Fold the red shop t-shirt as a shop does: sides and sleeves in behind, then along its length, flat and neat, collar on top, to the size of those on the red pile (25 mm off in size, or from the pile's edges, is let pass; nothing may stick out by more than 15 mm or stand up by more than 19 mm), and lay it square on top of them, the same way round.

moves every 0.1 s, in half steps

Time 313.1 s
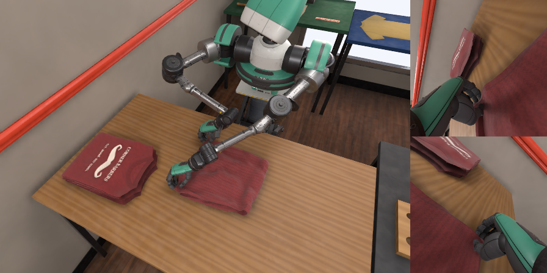C548 R503735457500600499410500544006t516541621i521561624m504564624r488562622l472564609e467661498 L473734396482591463593503463009t515461621i521439624m504436624r488438622l473436610e573676445

Rt499494503r500498500 L500506500t500505502i500498501m500500501r500502500l500502500
Rt499493503i500502501m500500501l500498500 Lt501506502
R500506500r500498500 Lr500501500
Rt499493502r500499500 Lt501505502
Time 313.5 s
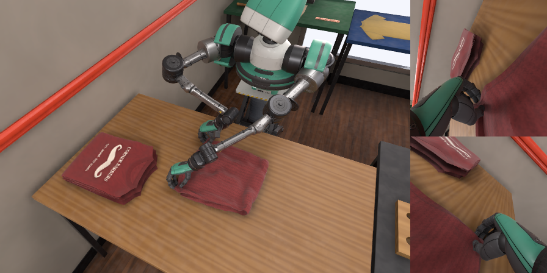C548 R503735457500600499410500544009t516540622i521562625m504564625r488559622l472561609e467661498 L473734397482591463593504463012t514463622i521438624m504436625r488440622l472438609e573676445

Rt499492502i500501500r500502500l500502500 L502508496t501506502i500497501r500498500l500498500
Rt499489502i500503500m500501500r500505500l500505500 Lt501508502i500497501m500499500r500495500l500495500
R502504499m500502500r500506500l500507500 Lt501508502i500496501r500494500l500494500
Rt499489503 Lt501509502m500499500
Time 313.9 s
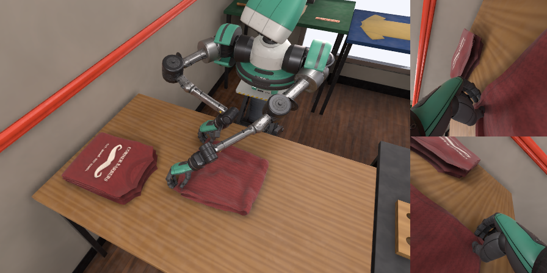C548 R503735458500600499410500544015t516535622i521565625m504565625r488565622l472567609e467661498 L473734397482591462593504463015t514466623i521437624m504435625r488435622l472433610e573676446

R502506499t498488503 Lt502509502i501496501m500499500
Rt499494502r500498500l500497500 L503506498t502505501i501498501m500501500r500501500l500501500
Rt500500501i500498500m500498500r500495500l500494500 Lt502504501i500497501m500499500
R501506497t500505499i500496499m500497499 Lt502498500i500501500m500501500r500505500l500506500
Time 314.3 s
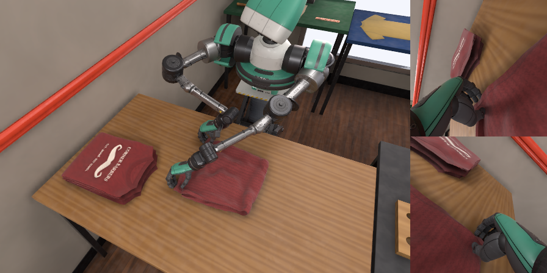C548 R503735457500600499410500544015t516535623i521564625m504565625r488562622l472564609e467661498 L473734397482591462593504463019t513469623i521435625m504435625r488435622l472433610e573676445

Rt499495501i501500500m500499500r500501500l501502500 L501508497t502493498i500503499m500502499
Rt500497501i500501500r500499500l501500500 L501508497t502492498i500504499
R498504501t500501500i500499500m500499500r500498500l500498500 Lt502494499
Rt501507498i500495499m500497499 Lt502493498i500505499m500502500r500501500
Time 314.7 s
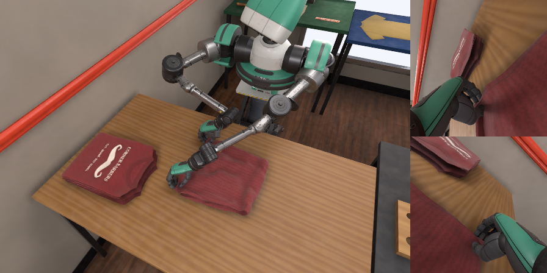C548 R503735457500600499410500544012t516536623i521563625m504564625r488561622l472563609e467661498 L473734397481591463593504463011t514462622i521437625m504437624r488439622l472438610e573676445

R500506500t501513496i500492498m500496498 Lt503488496i500508498m500504499
Rt502517493i499490497m500495498r500499500l500499500 Lt503482493i500511497m500506499r500501500l500501500
Rt502515494m500495498r500499500 Lr500502500
Rt502519491i499488496m501494498l500499500 L502508499t503481492i499513496m500506498l500502500
Rt502519491m501494498r500499500 Lt503482492r500502500
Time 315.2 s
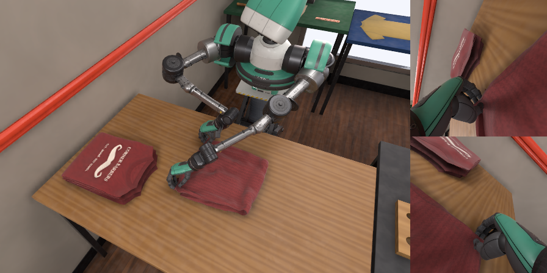C548 R503735457500600499410500544001t516543621i520560624m504559623r488559622l472561609e468661498 L473734397481591463593504463003t514457621i520440624m504439625r488441622l472439610e573676445

R498506501t502518492r500498500l500498500 Lt503484493i500512496r500502500l500502500
Rt502516493i500488496m500496499 Lt503486494i500511497r500502500
Rt501514494i500489496r500498500l501498500 Lt503488495i500510497m500505498
Rt501512495i500490497m500496499 Lt502490496i500509497l500501500
Rt501514494i500489496m500495499r500499500l500499500 Lt503486494i500511496m501506498r500501500
Rt501515494r500499500 Lt503485493
Rt502522489i499484494m500493497l500499500 Lt504478489i499515494m501508497
Rt503524488r500499500 L503506498t504475487i499517494m500509497
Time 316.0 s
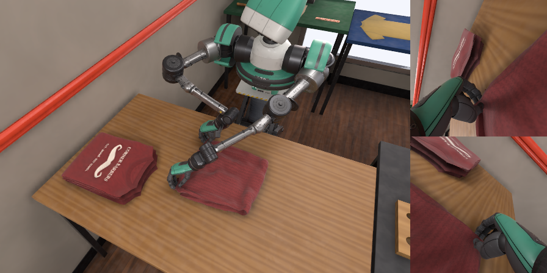C548 R503735457500600499410500544000t517544621i521559624m504558624r488556622l472558609e468661498 L473734397481591463593504463003t515457621i520440625m505440625r488444622l472442609e573676445

R497504499t503525487i499483494m500492497 Lt504474486i500518493m500509496
Ri499482493l500499500 L501508497i500518493m500509496r500501500l500501500
R500506500r500499500 L501508497t505474486i499519493m500510496
Rt503526486i499481492m501491496r500498500l500498500 Li499519493
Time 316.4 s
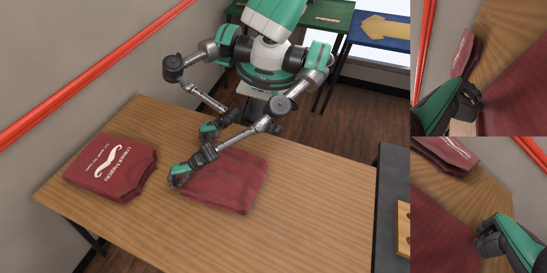C548 R503735457500600499410500544000t516544621i521560625m504558624r488555622l472557609e468661498 L473734397481591463593504463002t514457621i520440625m504440625r488444622l472442609e573676445

Lr500501500l501501500
Lt505473486m501510496
Li499520492r500501500l500501500
Rt503526486
Lt504472485m501511495r500502499l500501500
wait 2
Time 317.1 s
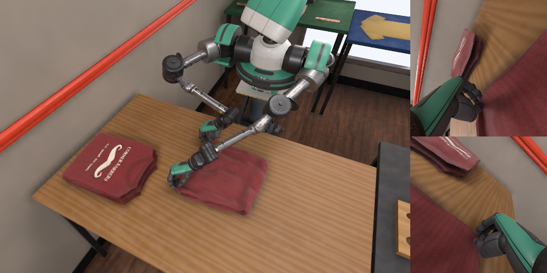C548 R503735457500600499410500544000t517544621i522560625m504558624r488553622l472555609e468661498 L473734396481591462593504463002t515457622i521440625m505440625r487447621l472444609e573676445

R497506499
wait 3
R499496498 L503498498
R500484500 L503488498
R502476499e500480500 L505478497
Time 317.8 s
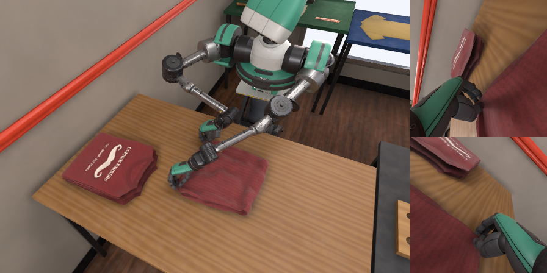C548 R503733457500600499410500544000t517544622i522560625m504557624r488553622l472555609e467660498 L473733396482591463593504463002t515456622i522440626m505440625r487447621l472444609e574676444

R503468498e502470496 L506470498t503479490i498517494m500509496e519484478
R505464497502500499500e506468494 L509464499t502486495i498512496m500507498
R506462498e503466498 L509464496499500498500t501490497i499510497m500506498
R507460496e507458496 L509462496t502489496i499511497l500501500
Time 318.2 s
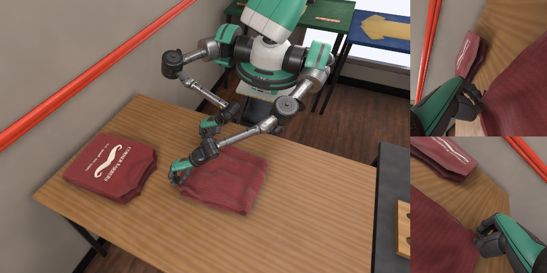C548 R504726457500600500410500544000t517544622i522560625m504557624r488553622l472555609e468654498 L474726396482591462593503463002t515457623i521440626m505441626r488447621l472444609e578673439

R507458496e512452492 L508458494r500501500
R509458496e513450494 L511460495502502499500t502488495
R513456494e516448495 L513456494i500511496m500507497
R514454493e520444494 L514452493502504499500
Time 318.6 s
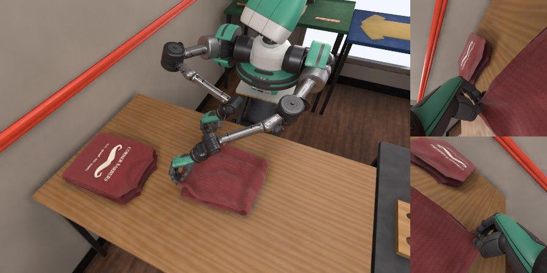C548 R506717456500600500410500544000t517544622i522560625m504557624r488553622l472555609e470643497 L476717394482591463593503462003t515458623i521440626m504441626r488448621l472445609e582669435

R517456493e522450493 L518456491502504496500e511470488
R519454490e524448493 L519454490502504496500e511468488
R519454490e527450494 L519456490502504496500e513474491
R521454488e531446496 L519456490
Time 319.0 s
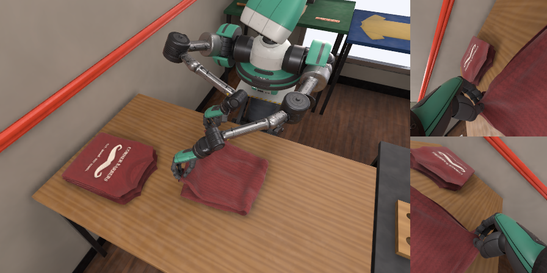C548 R509708454500600500410500544000t517544622i522560625m504557624r488553622l472555609e476632495 L480708393483592464591501460002t515458623i521440626m504441626r488448621l472445609e585663433

R522454490e534448497 L521456488502502499500
R522456490e533450500 L522456490
R521456488e533456500 L521456488
R522458490e534458501 L521460491
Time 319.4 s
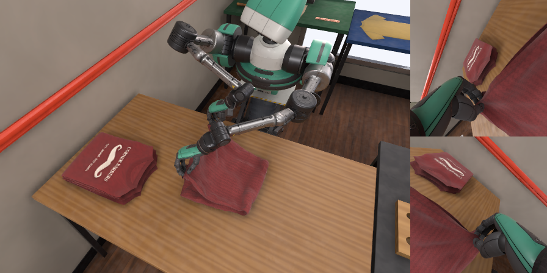C548 R514699452500600500410500544000t517544622i522560625m504557624r488553622l472555609e483622495 L485699390483592465591501459002t515458623i521440626m504441626r488448621l472445609e588659430

R522460490e537458502 L521460488
R521462488e538458503 L522462490
R521464488e541460504 L523462487
R522466490e538466503 L522468490
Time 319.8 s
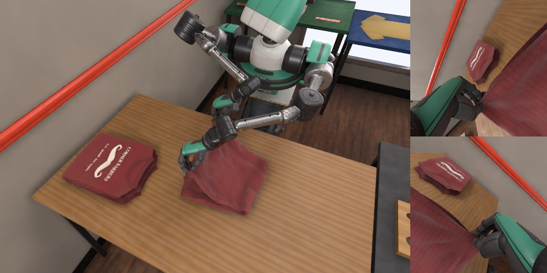C548 R519691449501600500410500544000t517544622i522560625m504557624r488553622l472555609e491613496 L489691388483592465591501459002t515458623i521440626m504442626r488448621l472445609e592656428

R521468491e530476502 L519470490
R519470490 L518470491
R518474491 L518474491
R516476492 L516478492
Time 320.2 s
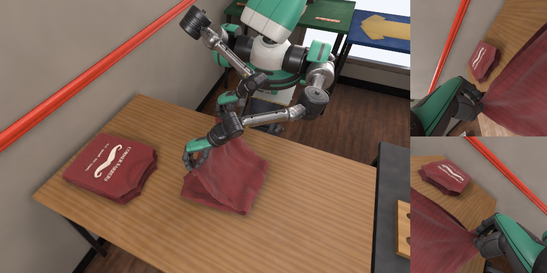C548 R523685447500600500410500544000t517544622i522560625m504557624r488553622l472555609e495609496 L493685386483592465591501459002t515458623i521440626m504442626r488448621l472445609e595653427

R516480495 L514482496
L509488496
R502496499
hold
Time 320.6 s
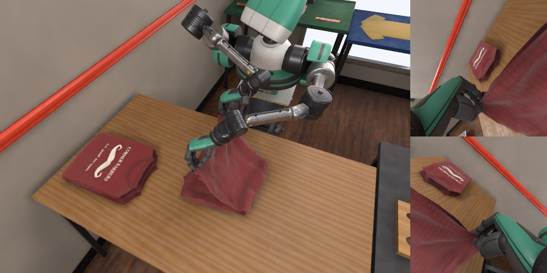C548 R525682447501600500410500544000t517544622i522560625m504557624r488553622l472555609e497609496 L496682385483592465591501459002t515458623i521440626m504442626r488448621l472445609e597652426

hold
hold
hold
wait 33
B500506500
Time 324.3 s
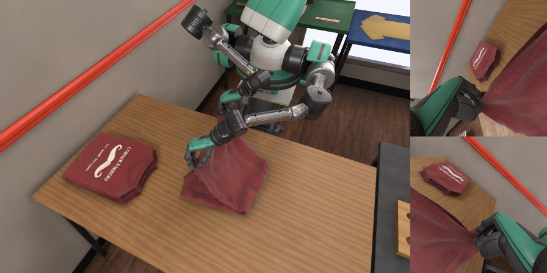C548 R525682446501600500410500544000t517544622i522560625m504557624r488553622l472555609e497609496 L495683385484592465591501459002t515458623i521440626m504442626r488448621l472445609e597652426

B500518500
B500531499
B500542499
B500551500
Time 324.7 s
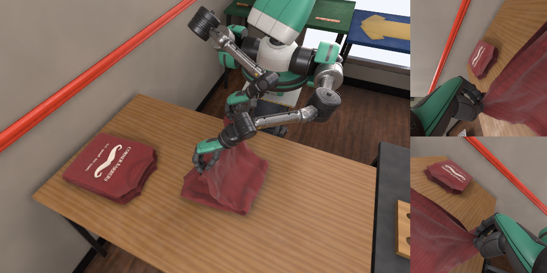C548 R534682442501600500410501544000t517544622i522560625m504557624r488553622l472555609e507609491 L504683381484592465591500459002t515458623i521440626m504442626r488448621l472445609e607652421

R506498498 B500557500
B500559500
B500558499
B500554499
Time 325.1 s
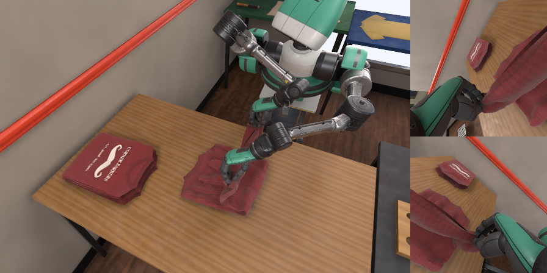C548 R557682431500600500410500544000t517544622i522560625m504557624r488553622l472555609e529609480 L527683370483592465591501459002t515458623i521440626m504442626r488448621l472445609e628652410

B500547499
B500538500
B500527500
B500514500
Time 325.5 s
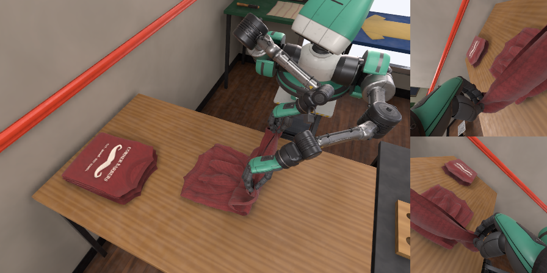C548 R572682423500600500410500544000t517544622i522560625m504557624r488553622l472555609e544609473 L543683362483592466591501458002t515458623i521440626m504442626r488448621l472445609e643652403

hold
B500500500
L493498504499500498500 B500501500
B500503500
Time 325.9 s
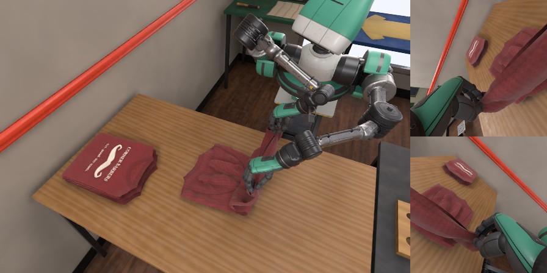C548 R572682423501600500410501544000t517544622i522560625m504557624r488553622l472555609e545609472 L542683363484592465591500458002t515458623i521440626m504442626r488448621l472445609e644652403

B500505500
B500506500
B500506500
B500506500
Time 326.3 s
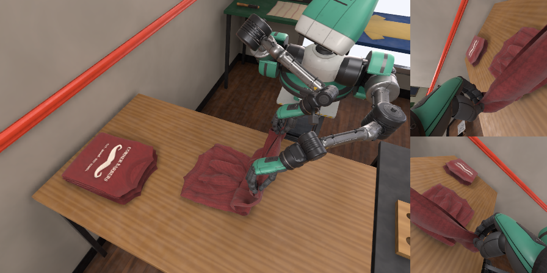C548 R574682422500600500410500544000t517544622i522560625m504557624r488553622l472555609e547609471 L545682361484592465591500458002t515458623i521440626m504442626r488448621l472445609e646652402

B500507500
B500508500
B500509500
B500509500
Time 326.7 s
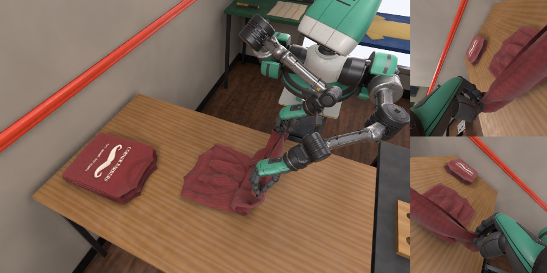C548 R577682421501600500410500544000t517544622i522560625m504557624r488553622l472555609e549609470 L547682360484592465591500458002t515458623i521440626m504442626r488448621l472445609e649652400

B500510500
B500510500
B500511500
B500511500
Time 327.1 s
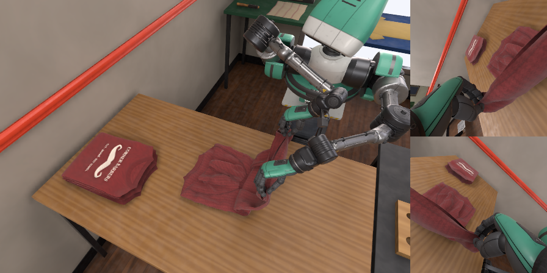C548 R581682419501600500410500544000t517544622i522560625m504557624r488553622l472555609e553609468 L551682358484592465591500458002t515458623i521440626m504442626r488448621l472445609e653652398

B500511500
B500511500
B500511500
B500511499
